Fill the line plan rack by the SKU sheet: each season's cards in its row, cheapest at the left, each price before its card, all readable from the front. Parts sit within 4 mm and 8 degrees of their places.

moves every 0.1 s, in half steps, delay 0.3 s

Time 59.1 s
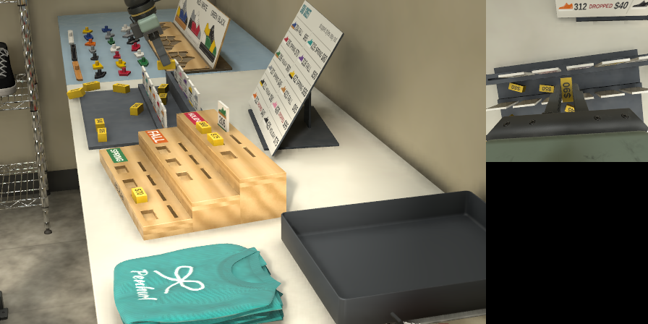C522 R451632741534594506518500402019e369517709

R535490393499530499500
R533492394500530500500
R532492393500530500500
R533492391500528500500
R533490394499528499500
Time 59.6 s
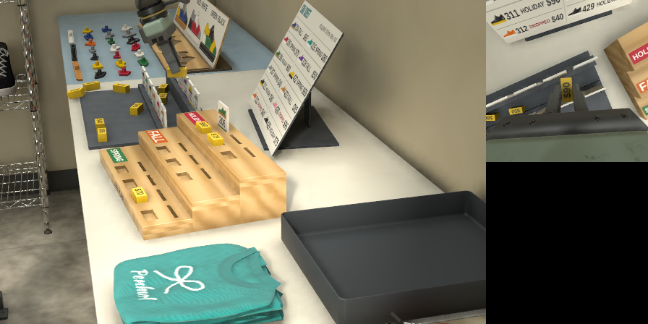C522 R460629714534594497493500400019e372516700

R533490394499530499500e523512461
R533490394500530500500e526516458
R533492391500528500500e526522464
R533492394500528500500
R532492396500530500500
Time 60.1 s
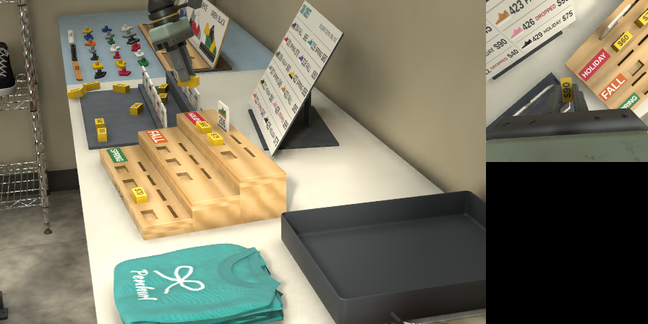C522 R470627681532594486462500408019e378519690

R533494394499530499500
R533504394499528499500
R533514394500528500500
R532524396501530499500
R531528397500530497500
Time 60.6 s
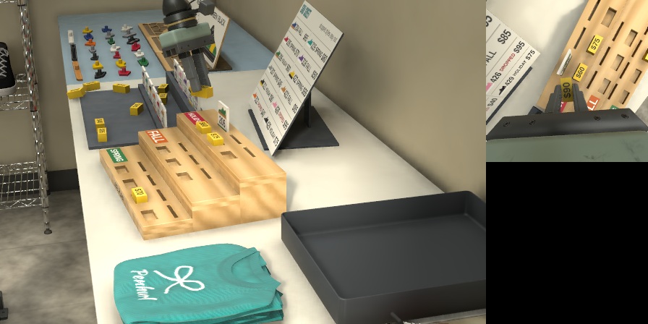C522 R479625651526594478437500422019e386527680

R529530401499528499500
R528528406500528500500
R524524419500530500500
R521520434499528499500
R514514453499522499500
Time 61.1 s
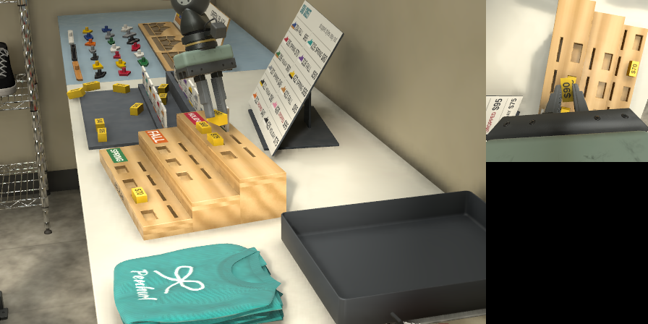C522 R487630625520594473420500441019e396546666

R509510467500516500500
R505504483500510500500
hold
hold
R501508501
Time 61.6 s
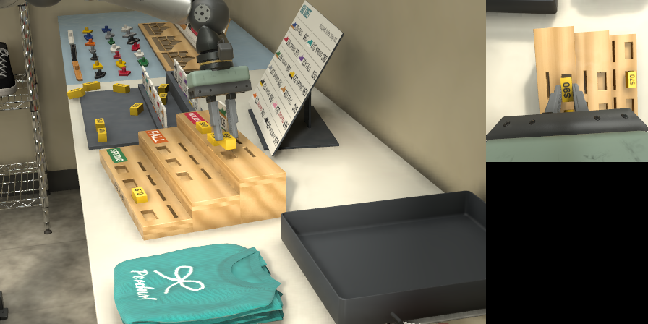C522 R493636605512594468407500464019e401570653

R504518501
R503520500
R500518500
R500514500
R501510501
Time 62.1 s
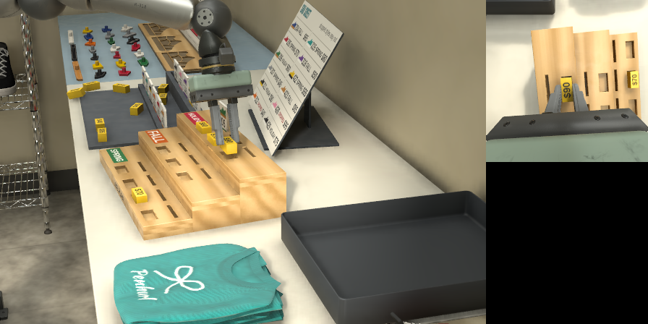C522 R493638605512594468406500465019e401575651

hold
hold
hold
R500500500501500499523
hold
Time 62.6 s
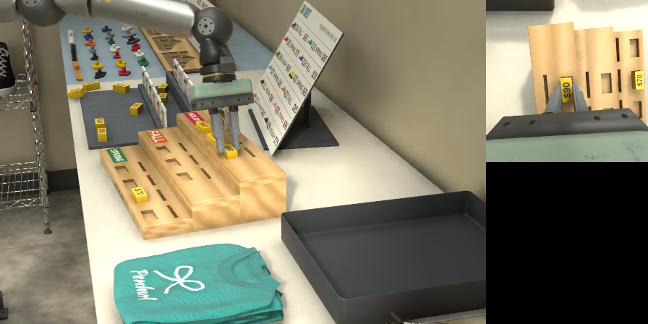C522 R494641605512594468406500465019e401577651

hold
hold
R500492506
R496480519
R493470537501500501500
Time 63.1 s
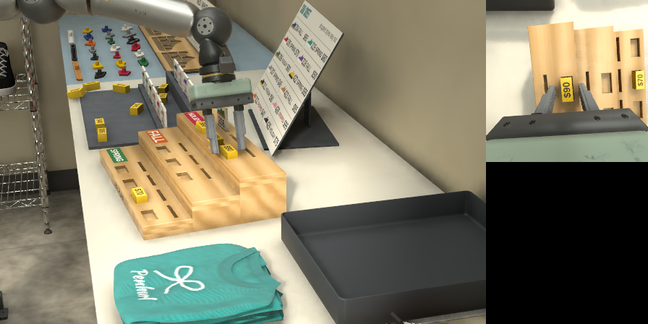C522 R493641605512594468406500465042e401576651

R485466557503502503500
R481466576504502501500
R479462590504502501500
R476462596506502503485
R476468598506502503500
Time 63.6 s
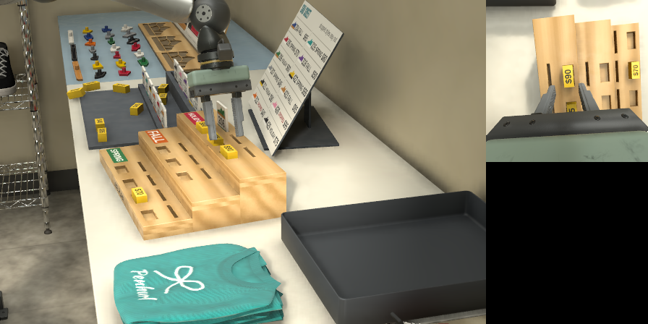C522 R492636613511595469406500466042e401564659

R476480601506502503500
R476492601506502503500
R476500601506502503500
R476504604506502503500
R475506606506502503500
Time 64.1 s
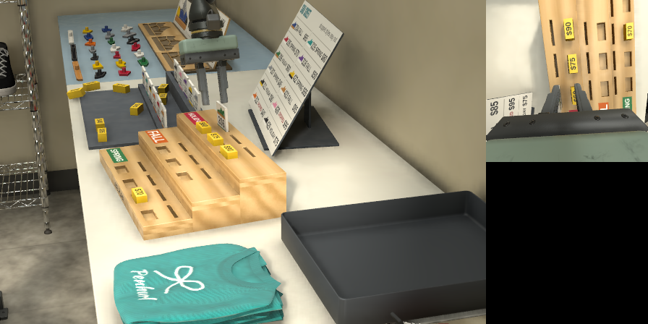C522 R486627637510596473406501467027e396544676

R475506603506502503500
R475504603506502503500
R476506604506502503500
R476506604506500503500
R475506603506500503500
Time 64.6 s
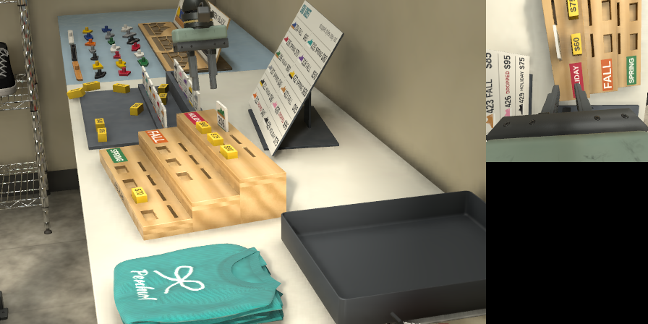C522 R479628666508597478405500469027e390537691

R476506604506502503500
R476506604507502501500
R476506604507502501500
R475504603506502503500
R476506604506502503500
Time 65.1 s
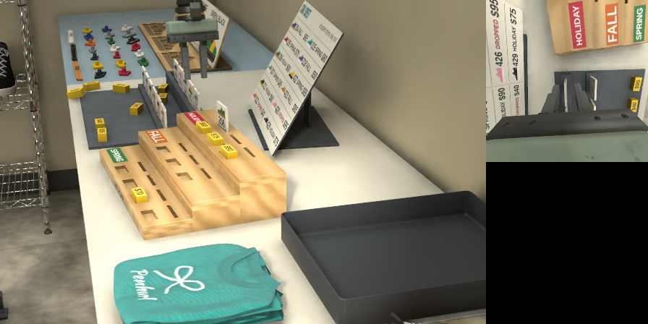C522 R472629694505598483405500470027e386535703

R476506604506502503500
R475506603504502501500
R475506603506502500500
R476506604507502501500
R476504604506500503500
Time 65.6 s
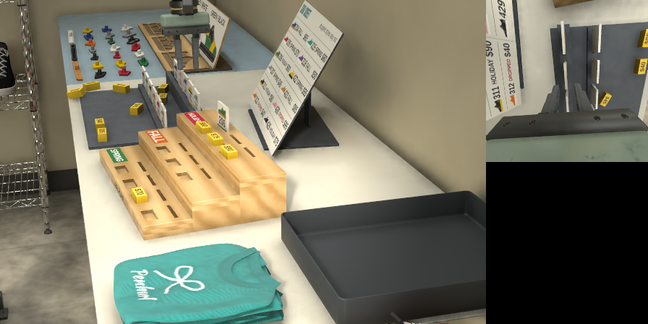C522 R464631726503599489404500472027e382537715

R476504601506500503500
R476506598507502501500
R480506588507502501500
R483504574506502500500
R488502554504502501500
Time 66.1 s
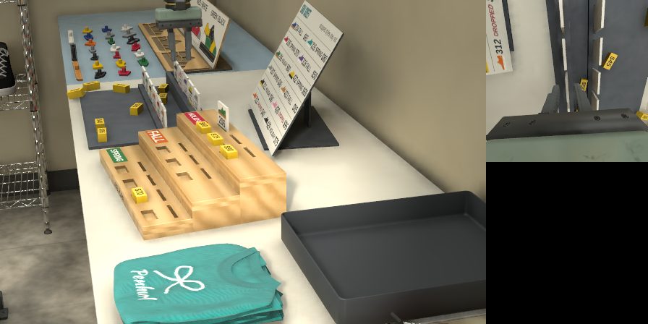C522 R457632755501600494404500473027e378543725

R490500540504500501500
R495502523504500501500
R499500510
hold
hold
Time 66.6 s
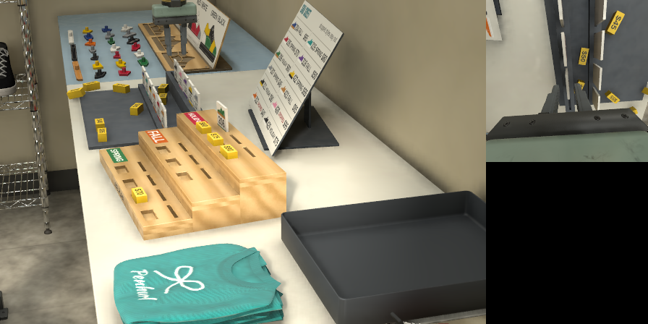C522 R453633773500600499403500475027e377550731

R500500500
R500502500
R499518499
R499534499
R499540499
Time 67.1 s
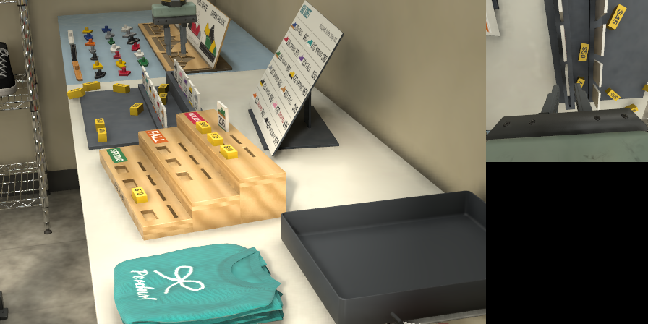C522 R453633775500600500403500475027e377550731

R500536497
R501524499
R500514500499502499500
hold
R500502500500500500500
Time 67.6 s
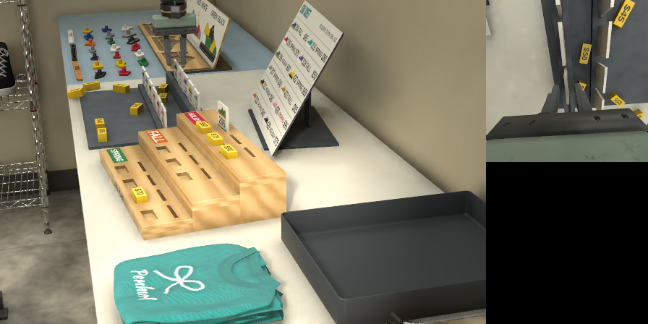C522 R452641775500600500403500475027e378554732

hold
R500500500500500500473
hold
R500500500
hold
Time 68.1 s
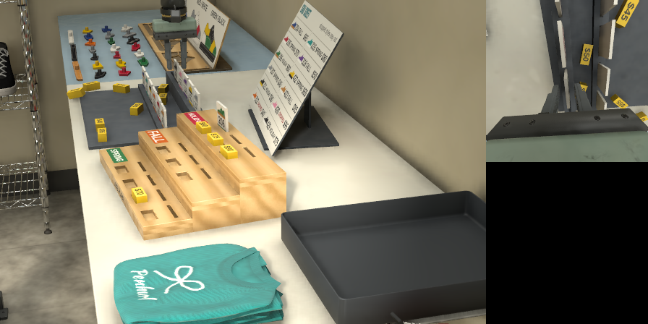C522 R453643775500600500403500475027e378555732

R500492500
R500476500
R500456500
R500436497
R504422490499498501500
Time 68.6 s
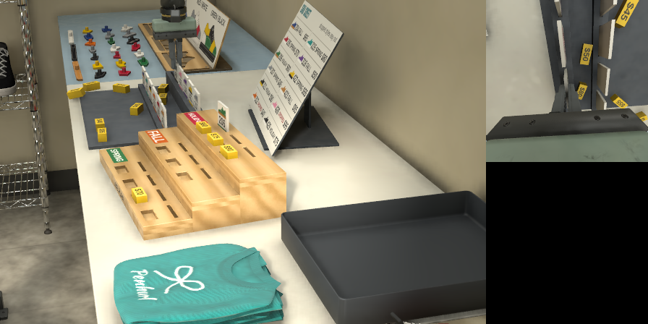C522 R452643775500600500403500475004e378554732

R506416479
R510428466500498500500
R514450453
R519472439500498500500
R527486421
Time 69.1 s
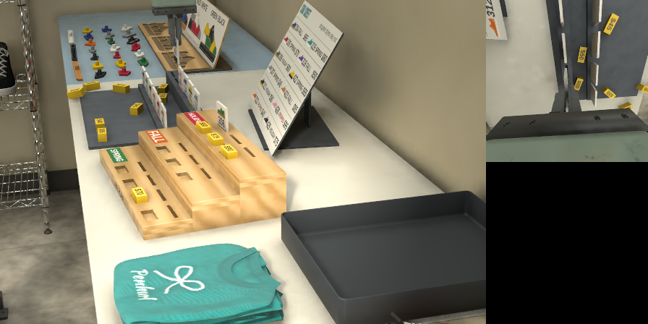C522 R453625772500600499403500475004e376546729

R528494409500498500500
R531496403
R531496406500498500500
R530496407
R527496416499498501500
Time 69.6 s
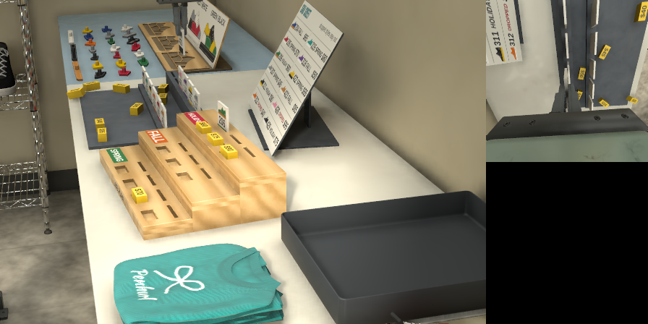C522 R459617756500600500404500473004e378537720

R522496430
R517498447500498500500
R513496463
R508498477
R503500491
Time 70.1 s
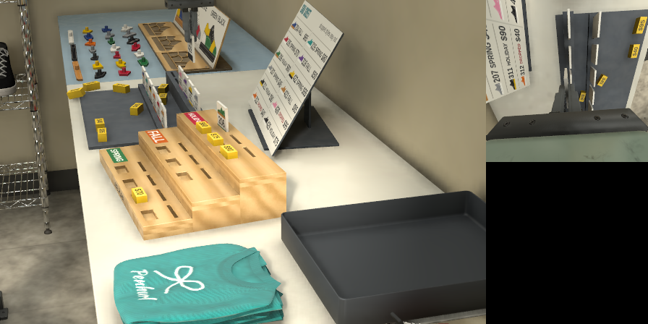C522 R467616729500600500404500471004e382534709

hold
hold
R500500500
B500497500
B500489500
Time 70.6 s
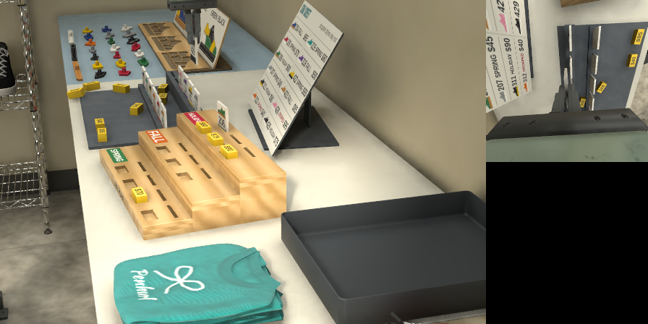C522 R469615724500600500404500471004e383533706

R501500499500498500500 B500476500
B500464500
B500453500
B500446500
B500441500
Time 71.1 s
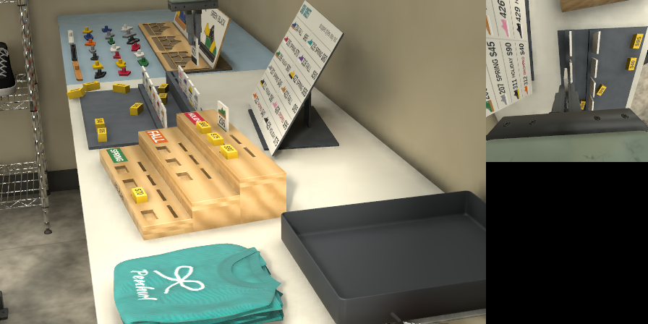C522 R470615719500600499405500470004e385534702

B501439500
B501440500
B500444500
B500451500
B500461500
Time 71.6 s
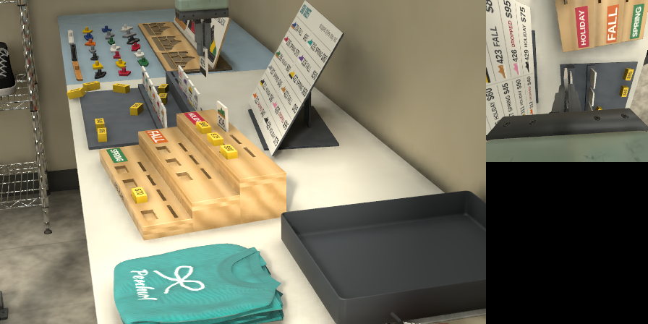C522 R477615693500600500405500470004e392534672

B500472500
B500484500
R499500501
hold
hold
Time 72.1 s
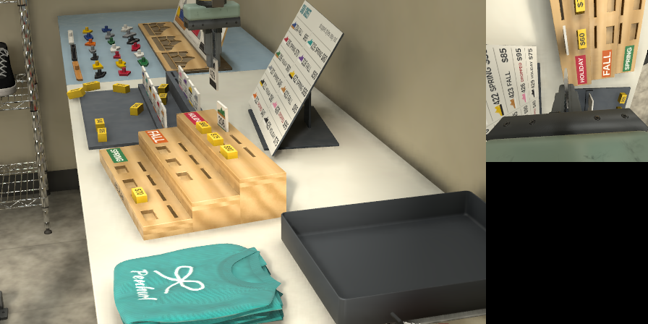C522 R484615666500600500405500470004e398534648

hold
hold
hold
R505498483
R512496464
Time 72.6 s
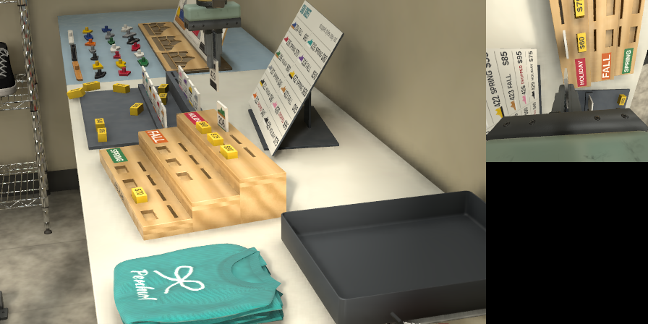C522 R484615664500600500405500470004e399533647

R517494447500498500500
R521494434
R527492418500498500500
R530490410500498500500
R527494416500498500500
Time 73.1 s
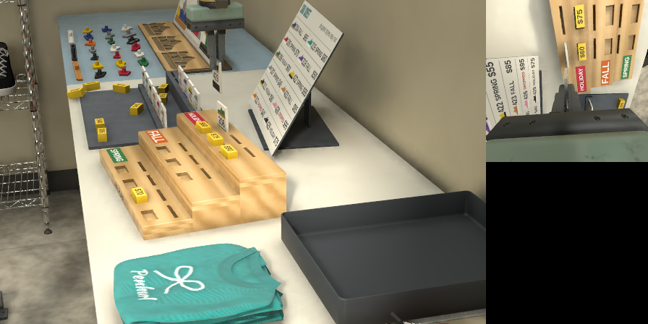C522 R487614657500600500405500469004e400533643

R523502426500498500500
R519524441500498500500
R514542459500498500500
R509554473
R505552483501498499500
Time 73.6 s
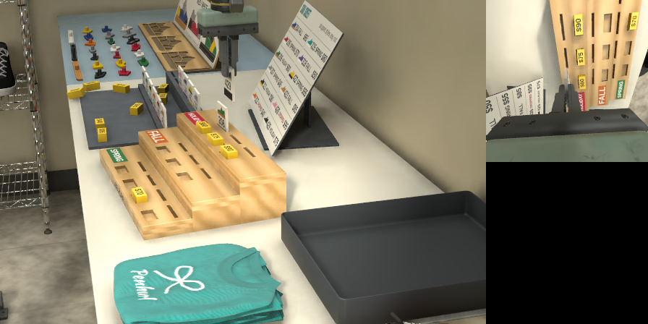C522 R494613634500600500406500467004e405537632

R503544491
R500530497499498499500
R500514500
R500504500500500500500
hold
